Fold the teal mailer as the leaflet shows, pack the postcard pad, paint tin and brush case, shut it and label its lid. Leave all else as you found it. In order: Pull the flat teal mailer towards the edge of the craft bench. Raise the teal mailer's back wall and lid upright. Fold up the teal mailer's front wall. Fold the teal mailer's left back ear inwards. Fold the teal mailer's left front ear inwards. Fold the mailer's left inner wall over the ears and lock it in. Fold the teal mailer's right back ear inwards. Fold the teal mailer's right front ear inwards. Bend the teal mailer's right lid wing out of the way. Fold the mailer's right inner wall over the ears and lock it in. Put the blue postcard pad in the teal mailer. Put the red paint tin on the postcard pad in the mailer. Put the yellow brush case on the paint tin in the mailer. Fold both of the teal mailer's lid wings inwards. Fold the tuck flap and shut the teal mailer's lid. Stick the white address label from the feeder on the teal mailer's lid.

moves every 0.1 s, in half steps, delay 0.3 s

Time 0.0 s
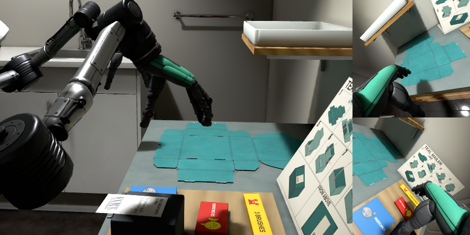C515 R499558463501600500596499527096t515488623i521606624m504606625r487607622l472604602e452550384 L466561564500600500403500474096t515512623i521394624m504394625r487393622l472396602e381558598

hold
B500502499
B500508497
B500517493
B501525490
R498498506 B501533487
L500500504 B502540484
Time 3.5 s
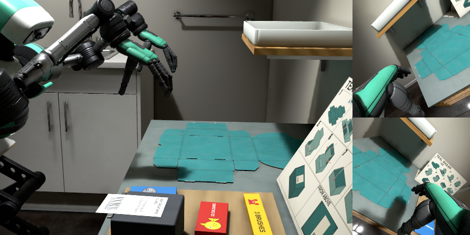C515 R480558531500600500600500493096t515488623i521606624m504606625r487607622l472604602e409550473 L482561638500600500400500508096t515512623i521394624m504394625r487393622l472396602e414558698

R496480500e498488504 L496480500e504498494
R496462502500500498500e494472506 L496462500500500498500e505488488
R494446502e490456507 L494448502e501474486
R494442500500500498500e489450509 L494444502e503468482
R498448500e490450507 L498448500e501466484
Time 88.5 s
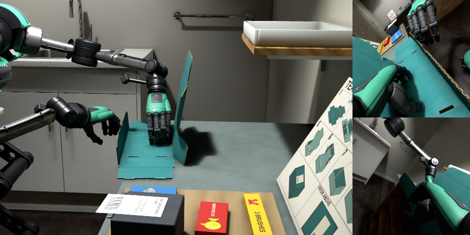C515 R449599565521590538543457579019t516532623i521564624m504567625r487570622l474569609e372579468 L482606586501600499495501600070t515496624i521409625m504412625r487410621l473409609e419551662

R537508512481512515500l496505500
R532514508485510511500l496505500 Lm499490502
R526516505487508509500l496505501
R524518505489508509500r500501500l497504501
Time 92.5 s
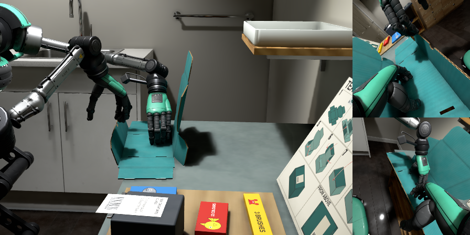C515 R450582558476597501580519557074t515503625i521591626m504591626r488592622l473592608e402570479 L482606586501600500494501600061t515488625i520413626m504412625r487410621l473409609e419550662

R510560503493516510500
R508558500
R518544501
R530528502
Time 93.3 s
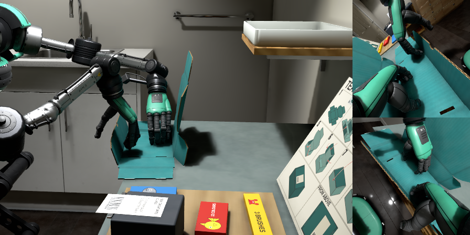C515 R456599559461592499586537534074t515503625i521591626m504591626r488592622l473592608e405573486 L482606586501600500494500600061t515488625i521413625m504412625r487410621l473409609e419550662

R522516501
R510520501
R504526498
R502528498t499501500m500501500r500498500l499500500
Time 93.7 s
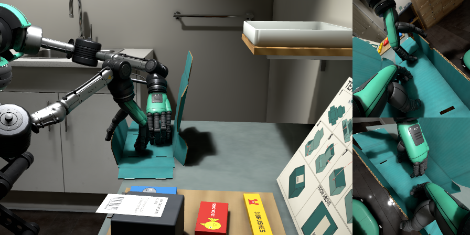C515 R463601560461592499586537534075t516501625i521591626m504591626r488592622l473592608e408572489 L482606586501600500494500600061t515488625i521413625m504412625r487410621l473409609e419550662

R500528498t499507500i500497500m500500501r500495500l500496501
Rt500512500i500495500m500500501
Rt500508500i500498500
Rt500506500i500496500m500499500r500496500l499499499
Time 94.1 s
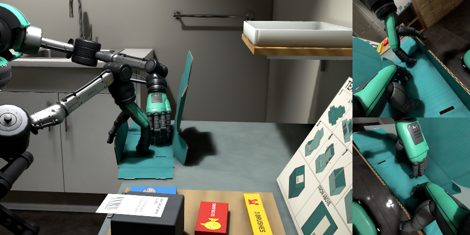C515 R464603560463593500587535534073t516501625i521590626m504587625r488589621l473591609e407573490 L482606586501600500494500600061t515488625i520412625m504412625r487410621l473409609e419550662

Ri500495500m500498500r500493500l499497499
Rt500501500i500496500 L498526506
L498512506
Rt500499500m500500501 L498496508
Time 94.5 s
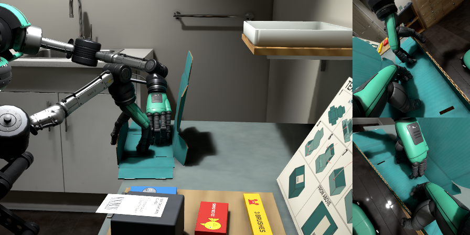C515 R465603560464593501588534534062t516509624i521588625m504584624r488585621l473583611e407573489 L482606586501600500494500600061t515488625i520412625m504412625r487410621l473409609e419550662

Ri500498501 L495472510502496500500
L493448516500488500500t500502500i500499500
L488440531496476500500i500499500
L487446549492464500500
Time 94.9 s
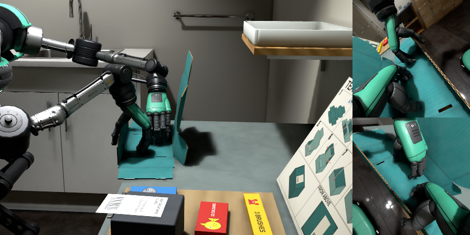C515 R465603560464593501588534534060t516508624i521585625m505582624r488580621l473582609e407573489 L481604587500600500493500600068t515494625i521411626m504411625r487410621l473409609e418549664

Rt499500500 L488462565490454497500
L490478572490446497500e437478579
L494492574490442499500
L498500572490442499500
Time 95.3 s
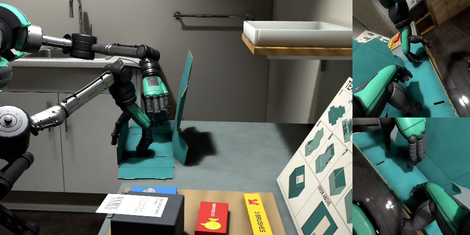C515 R465603560464593501588534534061t516508624i521586625m505582625r488580621l473582609e407573489 L479593595502600497474504596070t515495625i521411626m504411625r487410621l473409609e413546673

L500506570490440499500
L500506570490440499500
L502506570490440499500
L502508570488442499500
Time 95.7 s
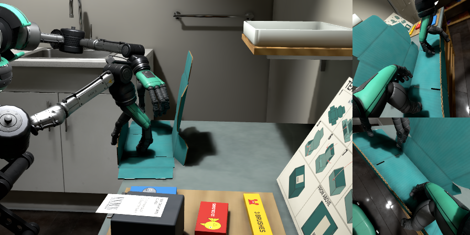C515 R465603560464593501588534534061t515508624i521586625m505582625r488580621l473582609e407573489 L478591610506599491436511576070t515496625i521411626m504411625r487410621l473409609e400542688

L508512575486444501500
L518516577482450505500
L551526559477468521500
L582534535472488532500
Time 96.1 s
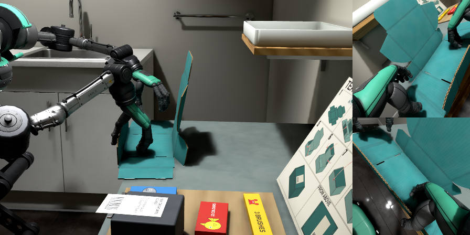C515 R465603560464593501588534534061t515508624i521586625m505582625r488580621l473582609e407573489 L478593625511598486410516541070t515496625i521411626m504411625r487410621l473409609e388541696

L584534497479500525500e579518454
L566530468
L535522448500500502500
L509516442
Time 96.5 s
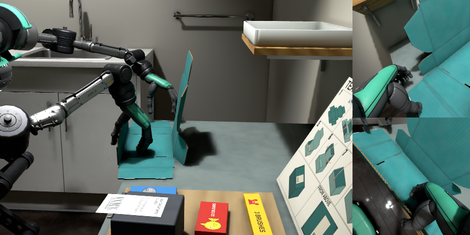C515 R465603560464593501588534534061t515508624i521586625m505582625r488580621l473582609e407573489 L492599635498595469402505521070t515496625i521411626m504411625r487410621l473409609e394544692

L487510451502500500500
L474506462504500502500
L467504480506500504500
L463502490506498504500
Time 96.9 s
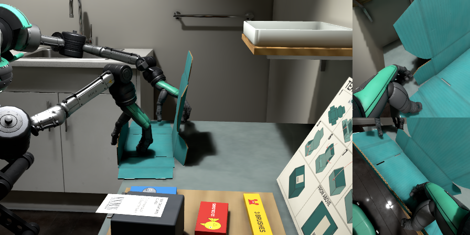C515 R465603560464593501588534534061t515508624i521586625m505582625r488580621l473582609e407574489 L495603625497595469402503521070t515496625i521411626m504411625r487410621l473409609e400546687

L460496492508494500500
L459492490508490496500
Ri500499500 L461490486510488493500
L463492480513488491500i500501500
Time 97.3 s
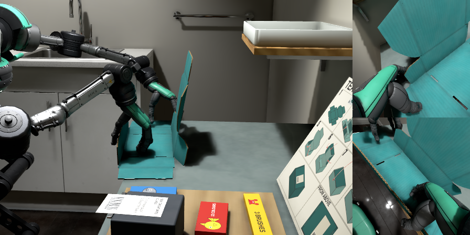C515 R465603560464593501588534534061t515508624i521586625m505582625r488580621l473582609e407574489 L487603621495596473402501519070t515496625i521410626m504411625r487410621l473409609e397545690

L466492472509490490500
L470492468502492492500
L474494464496496492500
L480494459490500493500e500502498
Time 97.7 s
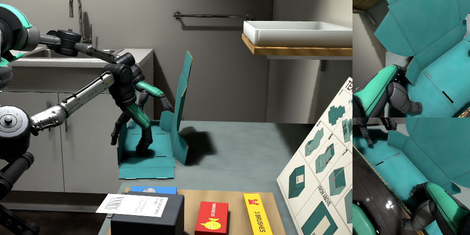C515 R465603560464593501588534534061t515508624i522585625m505582624r488580621l473582609e407574489 L480601618503598480401505511070t515496625i521410625m504411625r487410621l473409609e395545692

L489496455488504497500
L497496454490506501500
L505502454490508501500
L515502455490508501500i500501500
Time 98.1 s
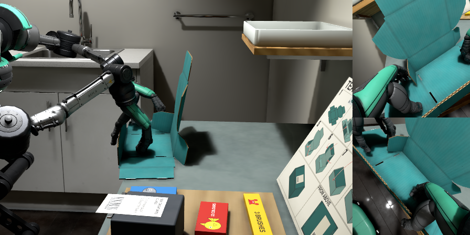C515 R465603560464593501588534534061t515507624i522585625m505582624r488580621l473582609e407573489 L474599609509596475401511509070t515496625i521410625m504411625r487410621l473409609e394546691

L524506459494506502500
L530510464496504500500
L532510472
L529508482500502500500m500499500
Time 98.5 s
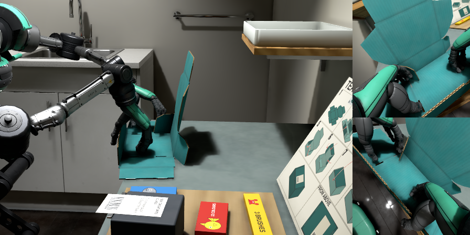C515 R465603560464593501588534534061t515507624i522585625m505582624r488580621l473582609e407573489 L476600600506595469401510513069t515496625i521412625m504411625r487410621l473409609e399548687

L519506489i500499500
hold
hold
Lm500497500
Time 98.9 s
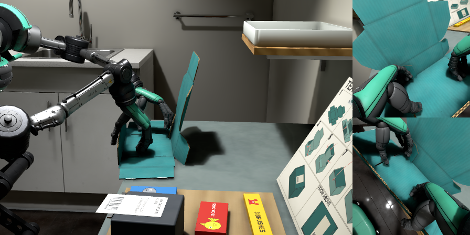C515 R465603560464593501588534534061t515507624i522585625m505581624r488580621l473582609e407573489 L482601595506595468402511514069t515496625i521412625m504412625r487410621l473409609e404550683

L500500502
L485494509500496500500
L471490520500494500500m500497500
Rm499503501 L464488530502494500500e470484530
L468490534504494500500m500499500e470480530
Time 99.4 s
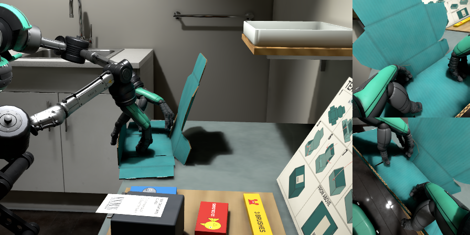C515 R465603560464593501588534534061t515507624i522585625m505581624r488580621l473582609e407573489 L481601595506595468402511514070t515496625i521411625m504411625r487410621l473409609e403550683

L478496539506494500500m500501500
L490500541508494502500m500502500
L502504542510494503500
L506506542512496501500
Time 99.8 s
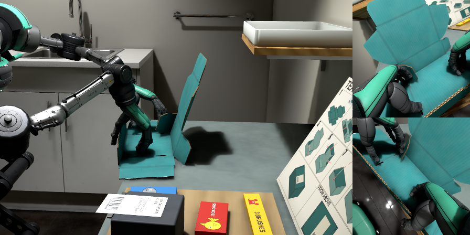C515 R465603560464593501588534534060t515507624i521585625m505581624r488580621l473582609e407573489 L475599601508595469401511510071t515496625i521411625m504409625r487410621l473409609e398547689

L501504546518500503500
L493498550524504507500
L479488545529516514500
L470484536533524518500
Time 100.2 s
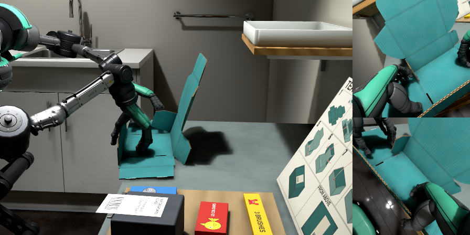C515 R465603560464593501588534535060t515507624i521585625m504581624r488580621l473582609e407573489 L474599612508597478401510507070t515496625i521411625m504410625r487410621l473409609e393545693

L479488521523518513500
hold
L500500500502502502500
hold
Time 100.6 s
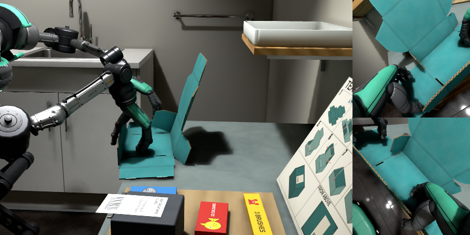C515 R465603560464593501588534535061t515507624i521585625m504581624r488580621l473582609e407573489 L469597622498600499402499519070t515496625i521411625m504411625r487410621l473409609e392541694

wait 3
L504502500
L504502498
hold
hold
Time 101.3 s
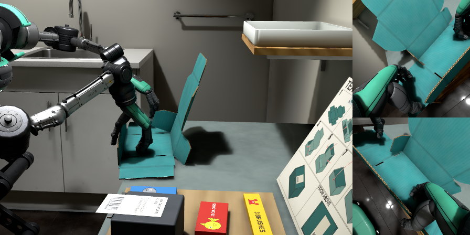C515 R465603560464593501588534535060t515508624i521585625m504581624r488580621l473582609e407573489 L468597622497600501402497521070t515496625i521411625m504411625r487410621l473409609e392541694

hold
L480496529502508506500
L455492557503518510500
L436492560503524512500
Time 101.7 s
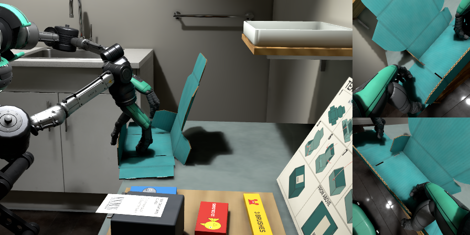C515 R465603560464593501588534535060t515508624i521585625m504581624r488580621l473582609e407573489 L468597622497600501402497521070t515496625i521411625m504411625r487410621l473409609e392541694

L427496544503524514500
L427500520503520512500
L428506500503516510500
L433514486503512510500
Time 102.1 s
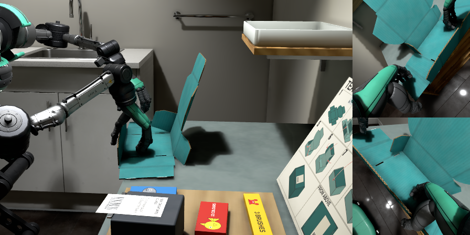C515 R465603560464593501588534534061t515508624i521585625m504581624r488580621l473582609e407573489 L456596634489599504407489535070t515496625i521411625m504411625r487410621l473409609e379537700

L441518479504508508500
L460518466
L479516455500496500500
L495514452498490496500e535510488
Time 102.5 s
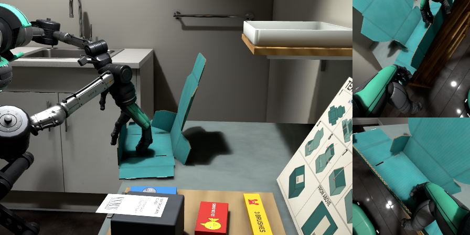C515 R465603560464593501588534535061t515508624i521585625m504581624r488580621l473582609e407573489 L442597633484598508411483543070t515496625i521411625m504411625r487410621l473409609e372535702

L505514454496484494500
L518512467497476488500
L527512480495470484500
L535508490495474484500
